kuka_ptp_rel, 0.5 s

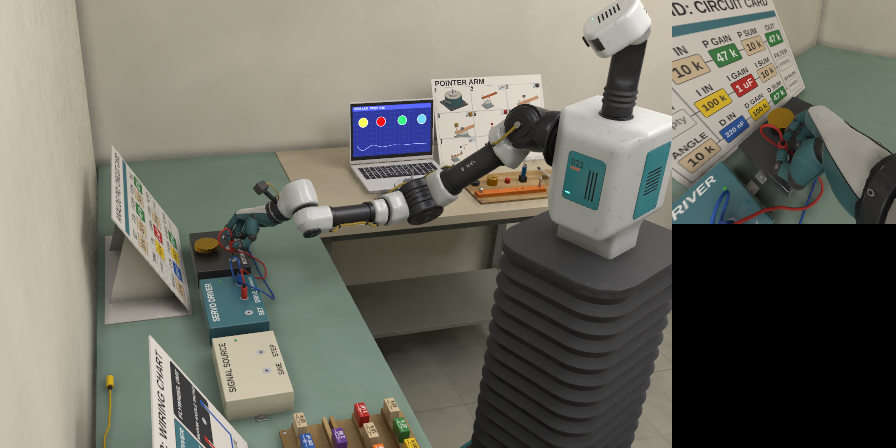R joints 22 39 72 -1 -60 104, 539 -632 85, 61 -4 -79, -6 -100 0, 3, tips 18 33 107, 19 57 108, 7 45 63, -10 43 56, -22 42 51. Torso joints 350. Base. Camera 1383 713 977, -59 -67 -46, -76 65 4

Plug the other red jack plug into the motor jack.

PTP_REL {A1 -0.42, A2 -0.34, A3 -0.95, A4 -0.20, A5 1.46, A6 0.69}
GRIP(0.4)
